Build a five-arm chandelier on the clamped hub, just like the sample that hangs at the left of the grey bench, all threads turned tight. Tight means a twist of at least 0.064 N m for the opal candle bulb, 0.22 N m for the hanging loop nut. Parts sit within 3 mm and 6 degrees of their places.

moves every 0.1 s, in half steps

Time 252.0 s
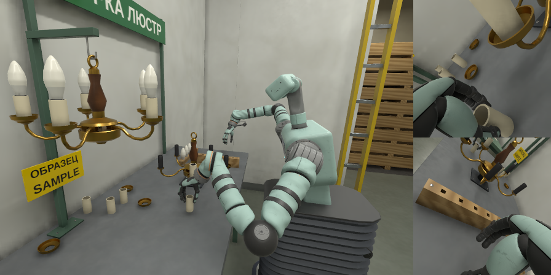C514 R542597599500600500428500430046t513510605i520568605m505568606e625538597 L484612432500600500595500470024t513480605i520444606m506443606e537600365

L502480498t500492498
L502488498
hold
L502496500t501489497i499505498
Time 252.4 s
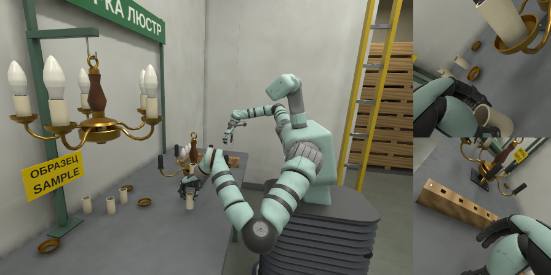C514 R542597599500600500428500430046t513510605i520568605m505568606e625538597 L484609432500600500595500470024t512481604i520444606m505444605e536598365

Lt501488497m500505498
L502496498
L506486499i499505499
L512472503
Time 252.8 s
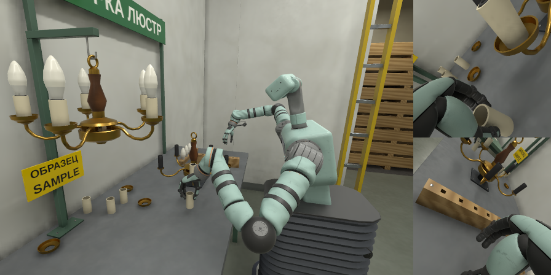C514 R542597599500600500428500430046t513510605i520568605m505568606e625538597 L485608432500600500595500470024t513480604i520444605m505444605e535597365

L521452510
L532436519e466448502
L544424532502502498500e457432509
L549422543e450416517
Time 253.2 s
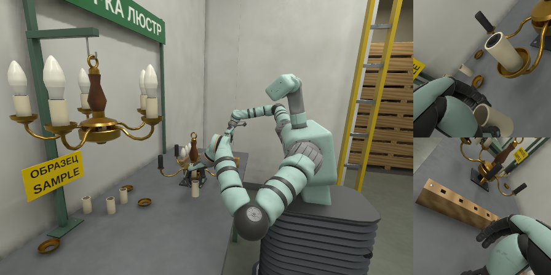C514 R542597599500600500428500430046t513510605i520568605m505568606e625538597 L491596437500600500595500470024t513480604i520444605m505443605e529586365

L550426555e445408532
L551432563e445410546
L548436569e446412560
L544440576502500500500e449416574
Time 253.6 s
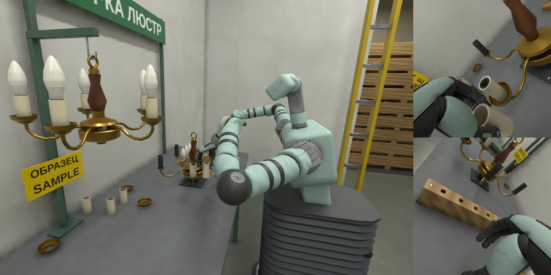C514 R542597599500600500428500430046t513510605i520568605m505568606e625538597 L502581450500600500595500470024t513480604i520444605m505443605e517565374

L541444580e455424585
L541448584e463428592
L539454586e472436597
L541458586e482442596
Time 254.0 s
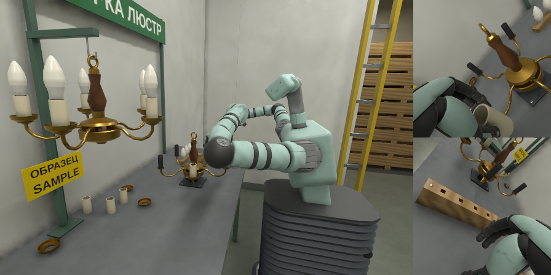C514 R542597600500600500428500430046t513510605i520568605m505568606e625538597 L510571469500600500595500470024t513480604i520444605m505443605e509548394

L547470584504500500500
L553482579e503442586
L553498561
L549508543
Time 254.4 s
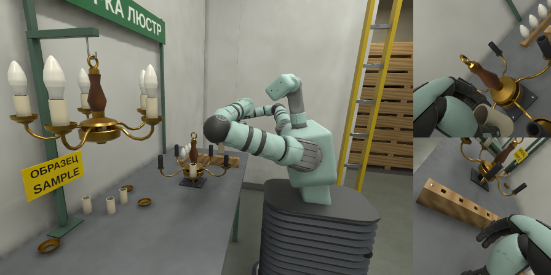C514 R542597600500600500428500430046t513510605i520568605m505568606e625538597 L520567486500600501595500470024t513480604i520444605m505443605e509535412

L539512524
L523508510
L512502503
hold
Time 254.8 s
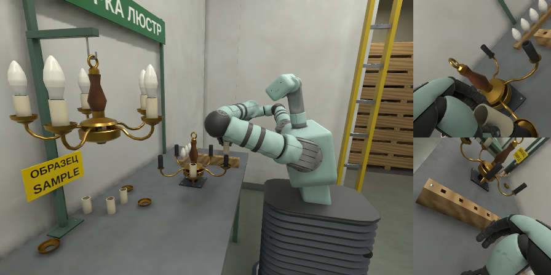C514 R542597600500600500428500430046t513510605i520568605m505568606e625538597 L526570490500600502595501470024t513480604i520444605m505443605e510532418

L502498498
hold
hold
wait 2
L502496496
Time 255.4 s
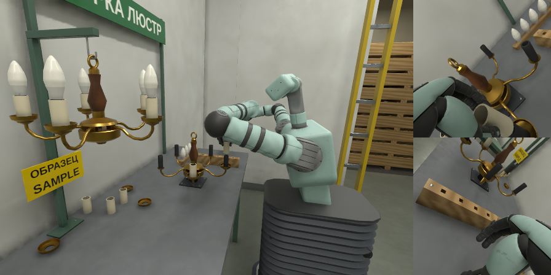C514 R542597600500600500428500430046t513510605i520568605m505568606e625538597 L526570490500600502595500470024t513480604i520444605m505443605e510532418

hold
hold
hold
L502502498
L502506496
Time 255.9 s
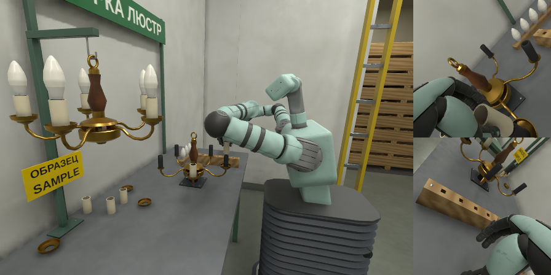C514 R542597600500600500428500430046t513510605i520568605m505568606e625538597 L526570490500600502595500470024t513480604i520444605m505443605e510533418

L502512496
L502516498
L502516498
L502520498
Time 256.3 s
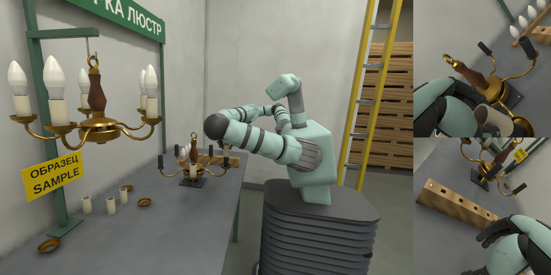C514 R542597600500600500428500430046t513510605i520568605m505568606e625538597 L526574490500600502595500470024t513480604i520444605m505443605e509535418

L502538498e491538507
L502554498498500500500e487554509
L502554498
L502546496
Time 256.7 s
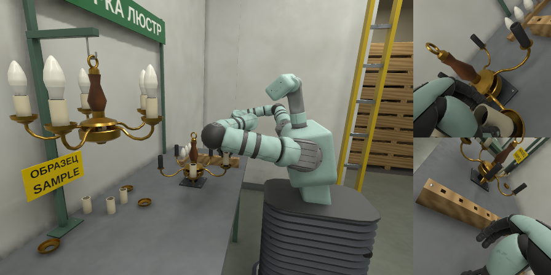C514 R542597600500600500428500430046t513510605i520568605m505568606e625538597 L526586490500600501595500470023t513480604i520444605m505444605e507543420

L502526496
L502510498
L502502498t500489498i499506499
hold
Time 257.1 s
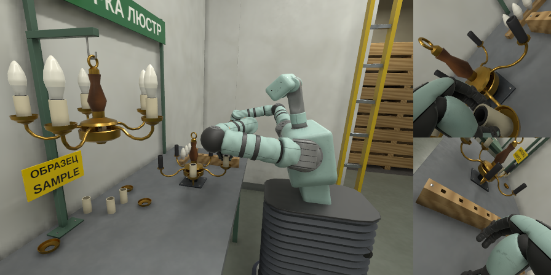C514 R542597600500600500428500430046t513510605i520568605m505568606e625538597 L526589490500600501595500470024t512480604i520444605m505444605e507546420

hold
hold
Lt500491498i499504499m501504499
Lt500497500i500501500m500501500
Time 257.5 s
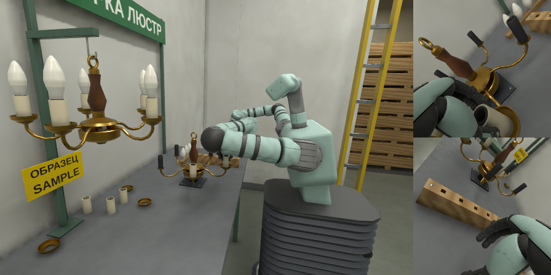C514 R542597600500600500428500430046t513510605i520568605m505568606e625538597 L526589490500600501595500470024t512480604i520444606m505443605e507546420

Lt500501500i500499500m500499500
Lt500501500i500499500m499499500
Lt500502500i500498500m500498500
Lt500502500i500497500m500498500
Lt501506500i500493500m500494500
Lt501506500i500491500m500492500
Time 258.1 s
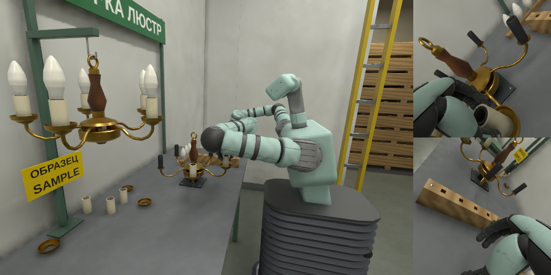C514 R542597600500600500428500430046t513510605i520568605m505568606e625538597 L526589490500600501595500470032t512484605i520440606m505440606e507546420

Lt501504500
Li500497500
hold
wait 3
L502494498
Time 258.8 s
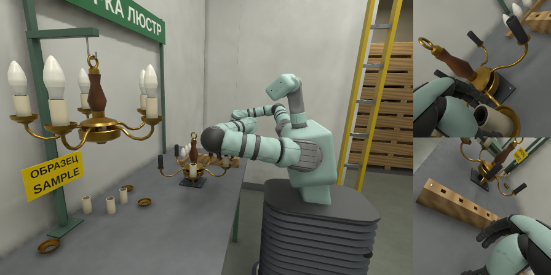C514 R542597600500600500428500430046t513510605i520568605m505568606e625538597 L526589490500600501595500470042t513488605i520433606m505433606e507546420

L502484498
L502470498t500502500i500498500m500498500
L499450494502498500500t500508500i500492500m500493500e505472493
L490436485500494500500t500513500i500487500m500487500e506462481
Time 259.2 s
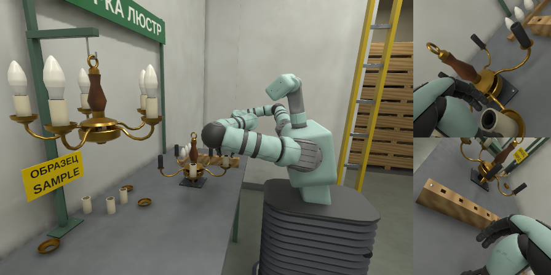C514 R542597600500600500428500430046t513510605i520568605m505568606e625538597 L526582489500600501595500470047t512490605i520431606m505431606e507542419

L470440465500490500500t500514500i500487500m500486500e505468455
L450450445500488500500i500491499e505484431
L434468430500486500500e503508417
L428484425500484500500e505522417
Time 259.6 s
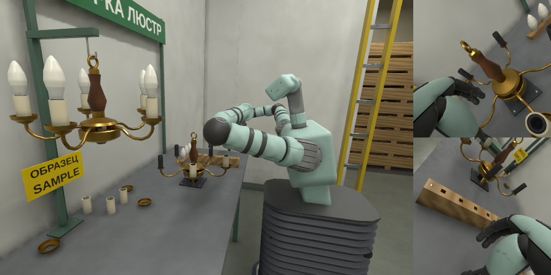C514 R542597600500600500428500430046t513510605i520568605m505568606e625538597 L515572479500600502598500479073t512504605i520418605m505417606e509538405

L426498425498484502500e506534421
L424506428498484502500e508542427
L422512430498484500500e511546432
L422516430498484500500
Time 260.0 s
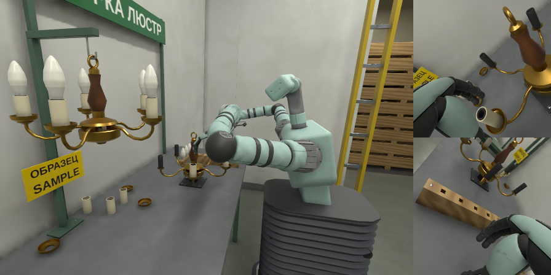C514 R542597600500600500428500430046t513510605i520568605m505568606e626538597 L498573463501600501600499491074t512504605i520417605m505417606e511546388

L422522432500484502500
L423526436500484502500
L421530438500484502500e513550468
L421534440500484502500e511552475
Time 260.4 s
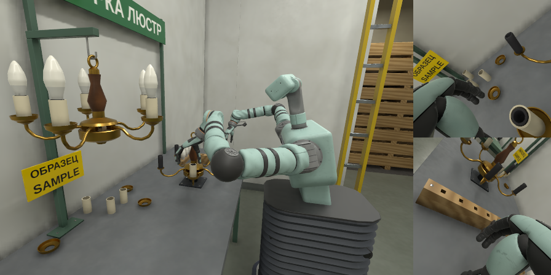C514 R542597599500600500428500430046t513510605i520568605m505568606e626538597 L481579449501600501600499503074t512504605i520417605m505417606e515555377

L421540442498484502500
L422542446498484502500
L420544450500484502500
L421548452500484502500
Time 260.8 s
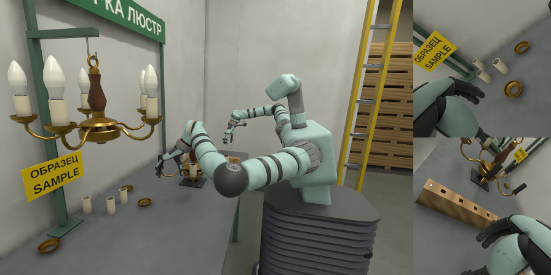C514 R542597599500600500428500430046t513510605i520568605m505568606e626538597 L463589437501600501599499515074t512504605i520417605m505417606e517564374

L423550454500484502500
L423552456500484502500
L423554456500486502500
L423554458500486502500
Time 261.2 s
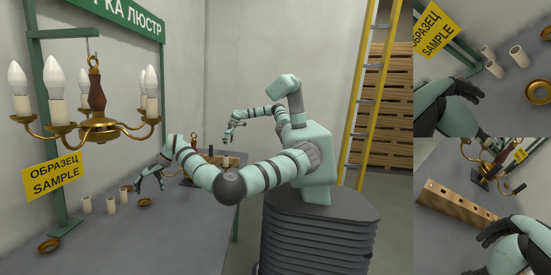C514 R542597599500600500428500430046t513510605i520568605m505568606e626538597 L445601426501600501596498526074t512504605i520417605m505417606e516571376

L425554456500484504500
L429552455500484504500
L440544460500488502500
L452534467498490502500
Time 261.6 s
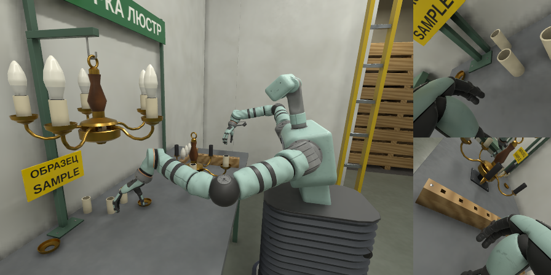C514 R542597599500600500428500430046t513510605i520568605m505568606e626538597 L429612417502600501593498537074t512504605i520417605m505417606e513575383

L469520477498492504500
L482510486500496504500
L493504493
hold
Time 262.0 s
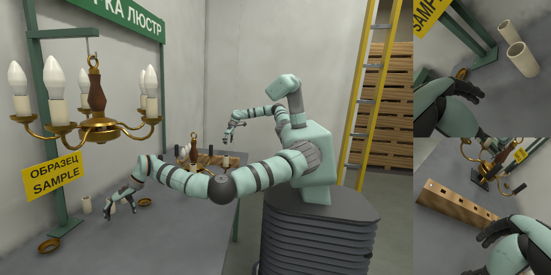C514 R542597599500600500428500430046t513510605i520568605m505568606e626538597 L424616412501600500591499540074t512504605i520417605m505417606e512576386

hold
hold
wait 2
L502496502
hold
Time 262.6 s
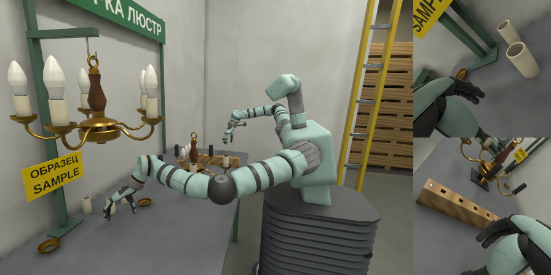C514 R542597599500600500428500430046t513510605i520568605m505568606e626538597 L424616413500600500592500540074t512504605i520417605m505417606e512576386

hold
hold
B500502499
B501510496
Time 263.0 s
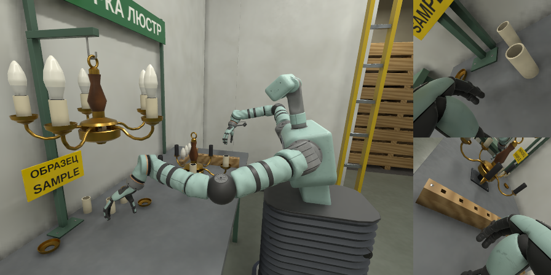C514 R542597599500600500428500430046t513510605i520568605m505568606e626538597 L424615413500600500592500540074t512504605i520417605m505417606e512576386

L502498498 B503521492
B505532488
B506542485
B507550482
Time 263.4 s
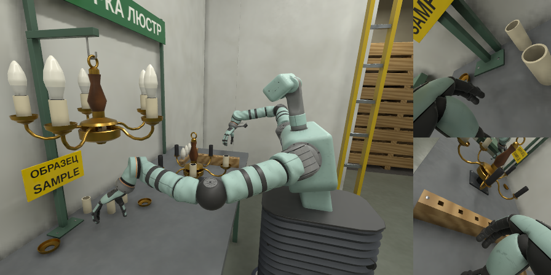C514 R541597588500600500426500433046t513510605i520568605m505568606e625538585 L415616407500600500593500536074t512504605i520417605m505417606e504576378

B508557480
B508561478
B509564477
B509565476
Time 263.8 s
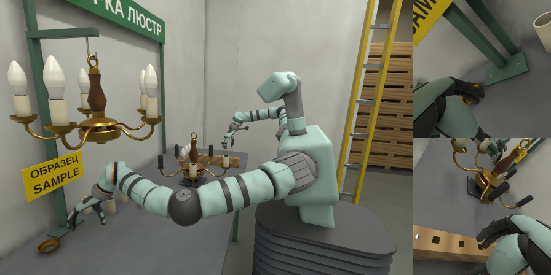C514 R539597568500600500421500439046t513510605i520568605m505568606e622538560 L401616396500600500595500530074t512504605i520417605m505417606e487576362

B509563477
B509560478
B508555480
B506548483
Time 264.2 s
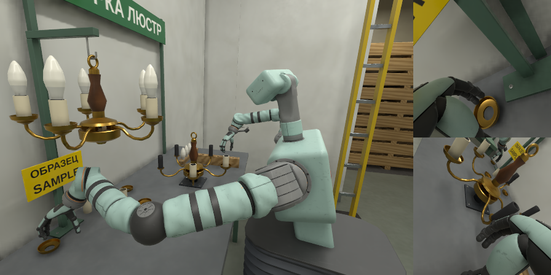C514 R534597550500600500417501444046t513510605i520568605m505568606e617538536 L386616387500600501597499524074t512504605i520417605m505417606e470576347

B505539486
B504529490
B502519493
hold
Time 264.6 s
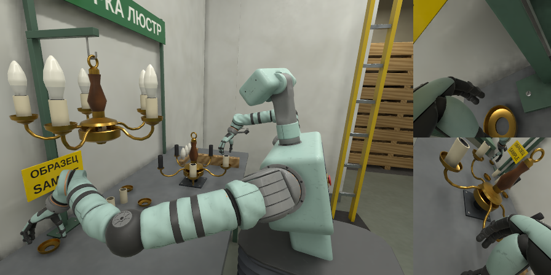C514 R532597541501600501416501446046t513510605i520568605m505568606e614538523 L379616383500600501598499521074t512504605i520417605m505417606e460576340

hold
hold
hold
hold
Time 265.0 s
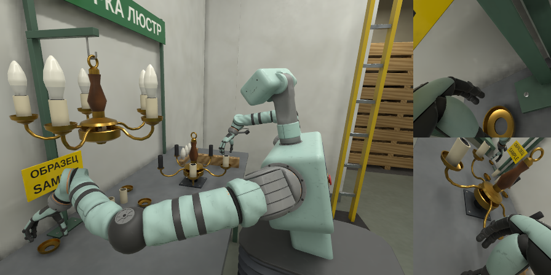C514 R533597542500600500416500446046t513510605i520568605m505568606e614538523 L380616384500600500598500521074t512504605i520417605m505417606e460576340

hold
hold
hold
hold
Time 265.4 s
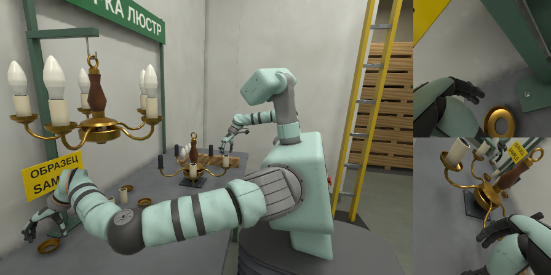C514 R533597542500600500416500446046t513510605i520568605m505568606e614538523 L380616384500600500598500521074t512504605i520417605m505417606e460576340

L503510494
L503524490
L501530492
L502528496
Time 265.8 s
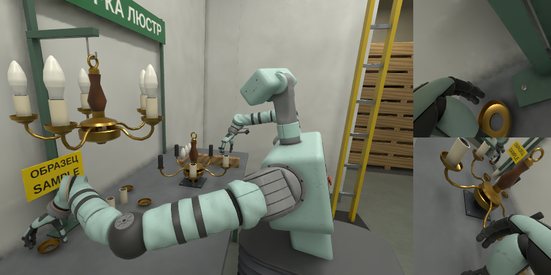C514 R533597542500600500416500446046t513510605i520568605m505568606e614538523 L380621383500600500598500521074t512504605i520417605m505417606e461578339

L502518498
hold
hold
Lt500498500i500504501m500502500
Lt500492500i500510501m500507500
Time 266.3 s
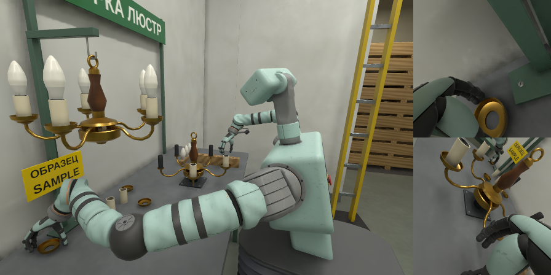C514 R533597542500600500416500446046t513510605i520568605m505568606e614538523 L380623383500600500598500521074t512504605i520418605m505417606e461579340

Lt500489500i500512500m500511500
Lt500490500i500510500m500511500
Lt500500499i500498500m500501500
Lt500496500i499500500m500501499
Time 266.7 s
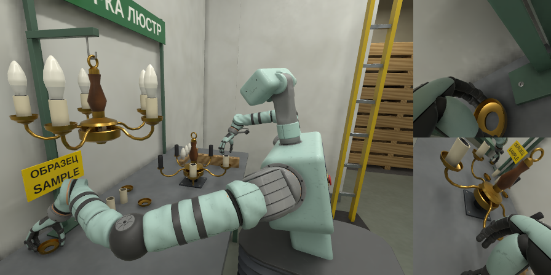C514 R533597542500600500416500446046t513510605i520568605m505568606e614538523 L380623383500600500598500521054t513495605i520428606m505428606e461579340

Lt500492500i499502500m500502499
Lt501488500i500506500m500506499
Li500506499m500506499
Li500507499
